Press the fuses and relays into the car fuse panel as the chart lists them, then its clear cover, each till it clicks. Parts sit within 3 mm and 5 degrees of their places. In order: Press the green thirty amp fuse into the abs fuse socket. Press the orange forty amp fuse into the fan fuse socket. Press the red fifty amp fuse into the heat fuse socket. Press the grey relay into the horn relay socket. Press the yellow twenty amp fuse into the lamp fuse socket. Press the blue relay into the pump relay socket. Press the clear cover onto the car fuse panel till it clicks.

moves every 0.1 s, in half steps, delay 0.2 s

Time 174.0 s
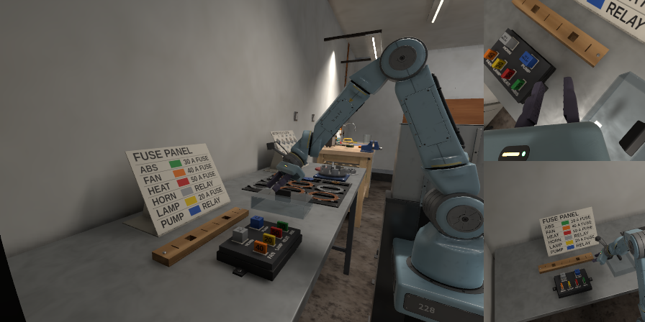C509 R523550439430568478471501596032e604457413

R548502591502558487500e520494499
R543506584499558487500
R538508573497558486500
R525512553498546489500
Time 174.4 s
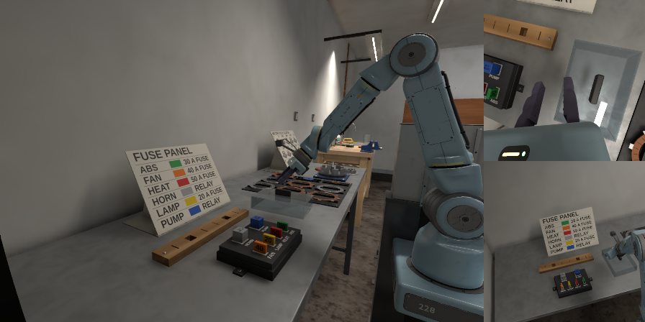C509 R534550459434575508513500599032e609455412

R514516533499530494500
R508516517499516497500
R502510504
hold
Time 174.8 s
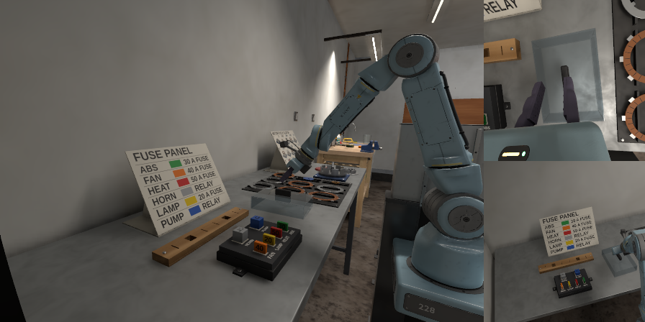C509 R541552471446579527546500589032e607456412

hold
R500500500
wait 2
R497510501
R497524501
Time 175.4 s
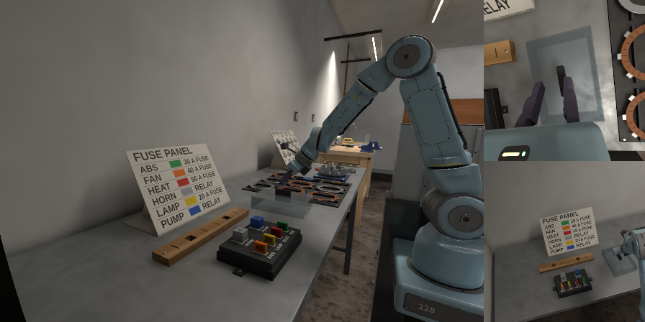C509 R541553472447580529548500588032e606456413

R498536503
R499540502
R500538500
R500532500
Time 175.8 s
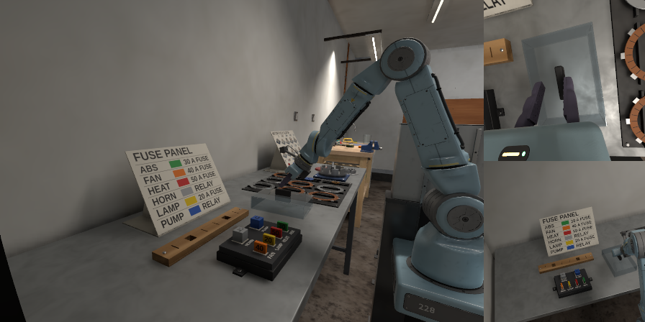C509 R540559472447580529548500588032e602458416

R500522500
R500512500
R501504498498502499500
hold
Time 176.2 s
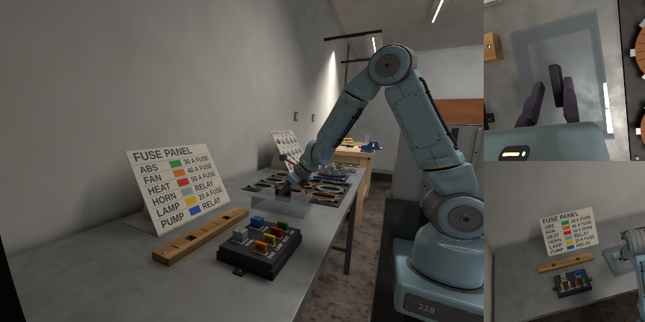C509 R540565472447580529548500588032e597460416

R500500500500500500500
hold
hold
R500500500500500500468
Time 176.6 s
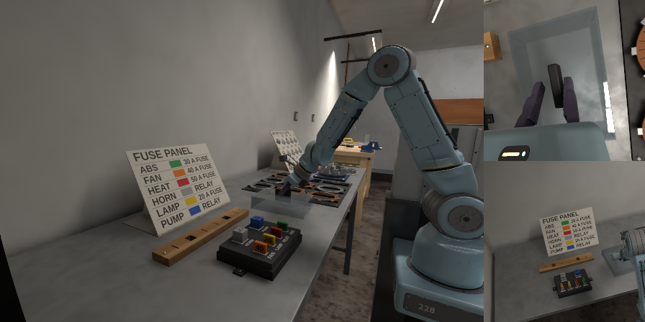C509 R541565472447580529548500588032e597460416

hold
hold
hold
hold
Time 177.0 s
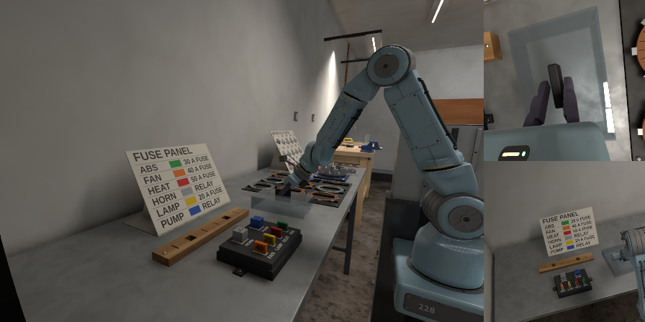C509 R541565472447580529548500588014e597460416

hold
R500496500
R500482500
R497464493500496500500
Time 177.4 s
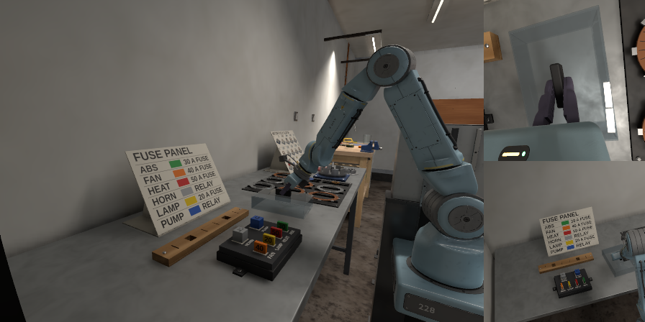C509 R541565472447580529548500588013e597460416

R492448476503480502500
R485442454504464505500
R477446432503452507500
R471458416503446507500
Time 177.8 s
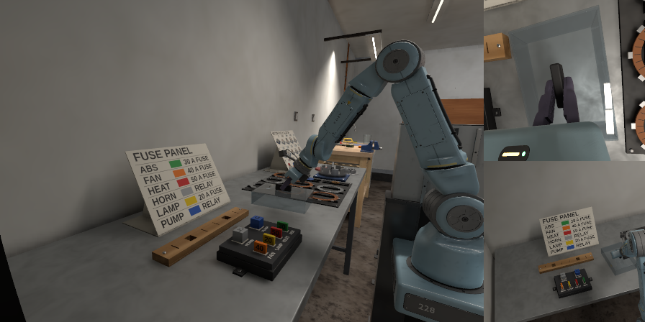C509 R539557468444579524539499592013e606456414

R466466403503446507500
R465472398501448506500
R464480395501448503500e509496489
R462484391502450501500
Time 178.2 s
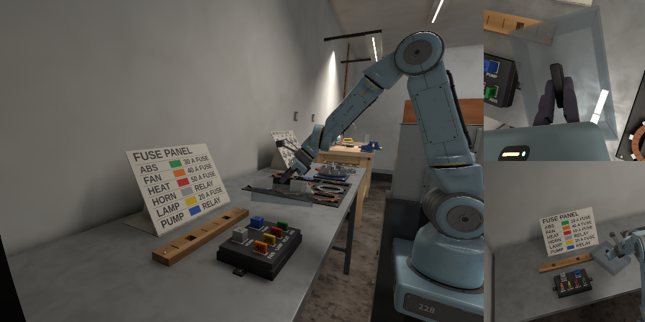C509 R534549453436576505505498600013e611454410

R463486392502452501500
R461490388500450500500
R462494391499450497500
R462498394499450497500
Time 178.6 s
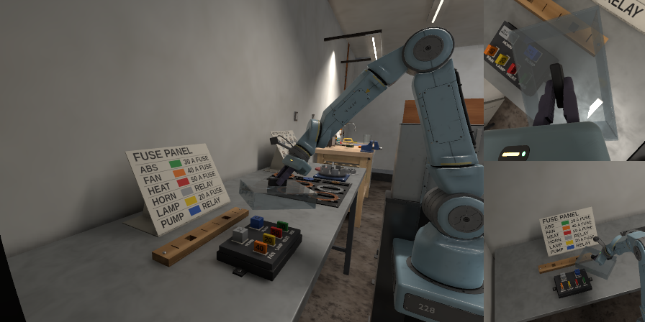C509 R526545429437576482468497595013e612454407

R465502398501448496500
R467506404502448494500
R473514417502450494500
R478526435502456494500e443524506
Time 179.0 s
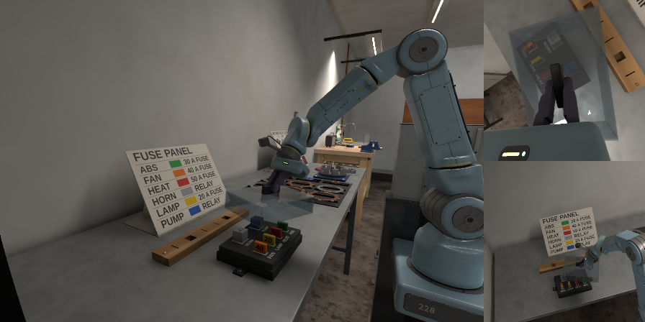C509 R517545406451577460435498576013e604456406

R486536462501472496500e453522510
R495540489501492498500e470516509
R502528501
R502512501
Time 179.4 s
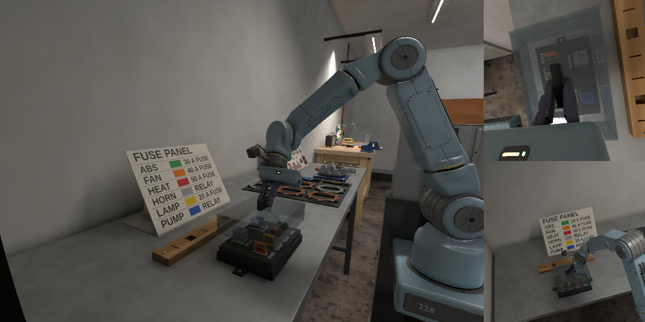C509 R512550392469580448414500552013e592461406

R500502500
hold
R499500502
hold
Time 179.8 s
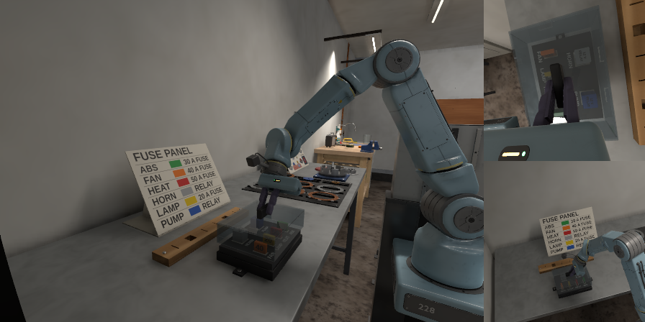C509 R512554392469580449414500552013e591462407

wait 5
R502502501
R501506503497500501500
R501508503
R499510502
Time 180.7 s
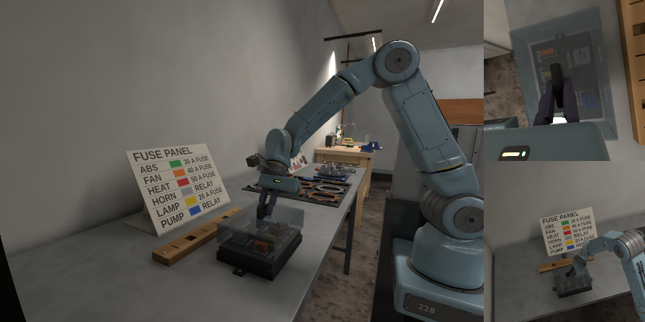C509 R512555392469580448414500552013e590462407

R500510500
R500510500
R502508501
R500508500
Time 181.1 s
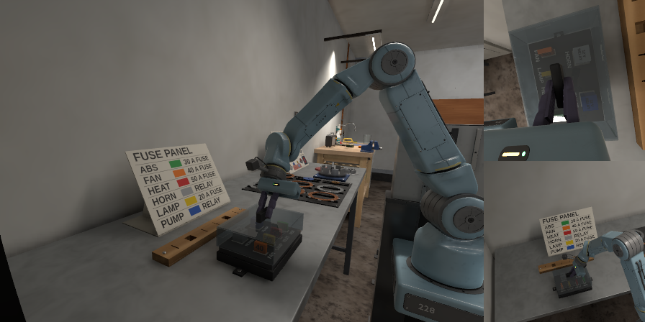C509 R512557392469579448414501552013e589463408

R500510500
R501510498
R500510500
R498508499
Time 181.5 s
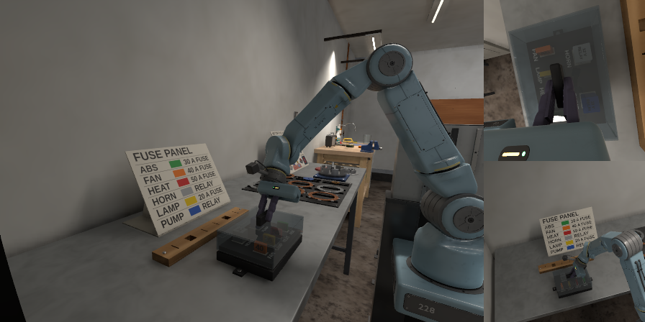C509 R512559392469579448415501552013e588463408

R498512499
R498516499
R499520497
R499526497497500501500
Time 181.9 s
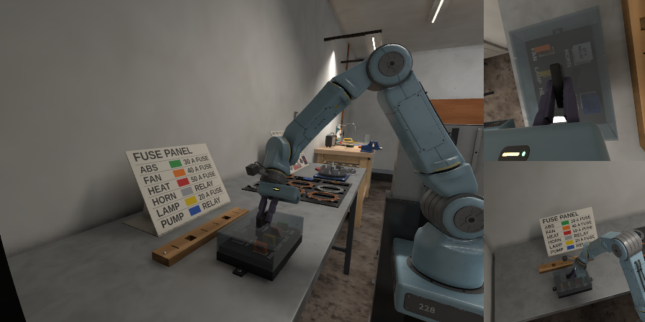C509 R512560392469580449415500552013e587464408

R498530496
R499532497
R497500501500500500500
hold
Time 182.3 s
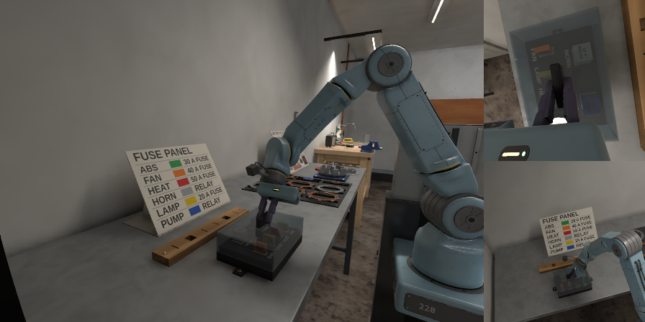C509 R512560392468579448415500552013e587464408

hold
hold
hold
hold
R500500500500500500500
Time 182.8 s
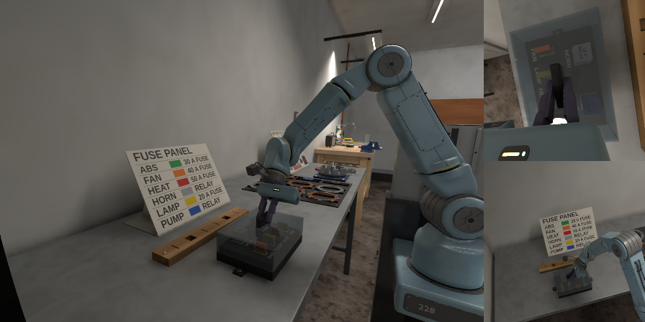C509 R512560392468579448415500552013e587464408

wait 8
R500500500500500500527
hold
hold
hold
hold
hold
hold
hold
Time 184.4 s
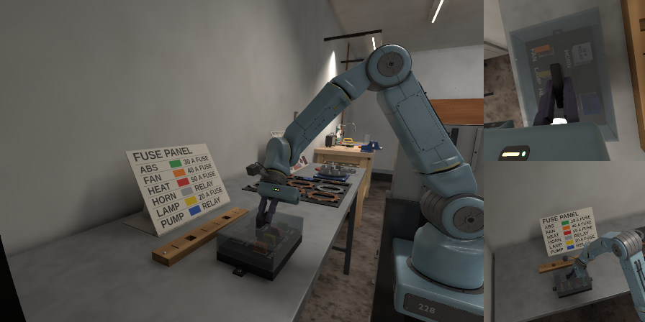C509 R512560392468579448415500552015e587464408

hold
hold
R500500500
R497500501
R496492502501500498500
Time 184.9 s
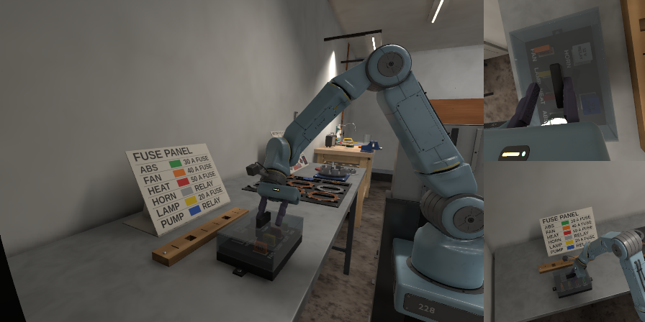C509 R512560392468579448415500552040e587464408

R498476503
R502458504
R504442508
R509428515
